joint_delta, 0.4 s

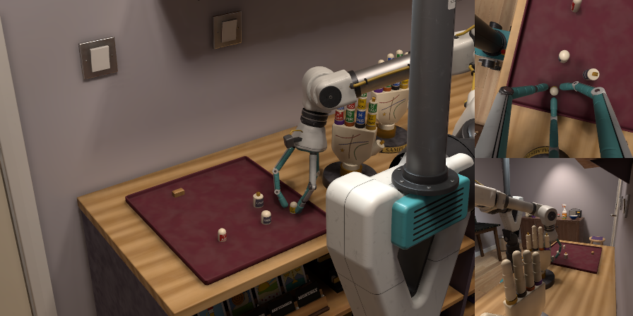R joints 119 60 -122 125 103 -62 76, 499 -201 23, -5 25 -97, 95 -30 -12, 29, tips 0 -21 199, 18 11 199, -18 11 199. Torso joints 263. Base. Camera -454 647 873, 71 -51 -49, -58 -81 -1

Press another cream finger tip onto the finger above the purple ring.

R535496519510520458527501t500500500i501500500m500500500 B500500500
